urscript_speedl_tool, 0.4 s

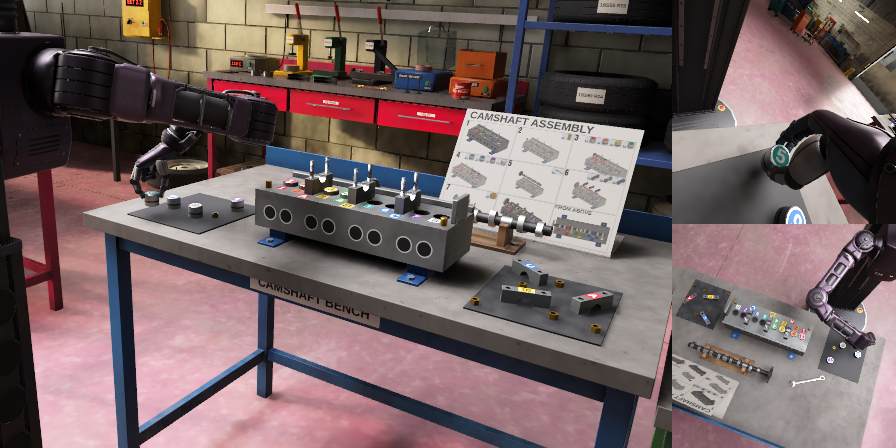R -396 392 1372, 1 100 -5, -99 0 -17, 25, tips 13 20 104, 19 58 105, 5 58 105, -8 34 51, -17 33 46. Base. Camera 445, 2 31 95, 100 -5 0

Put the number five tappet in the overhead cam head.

speedl(in_tool([0.050, -0.082, -0.197, -0.04, 0.00, 0.77]), a=5)
rq_move(223)
set_thumb([0.000, 0.000, 0.000])
set_index([0.000, 0.000, 0.000])
set_middle([0.000, 0.000, 0.000])
set_ring([0.000, 0.000, -0.003])
set_little([-0.001, 0.000, -0.005])
set_base([0.000, 0.000, 0.000])
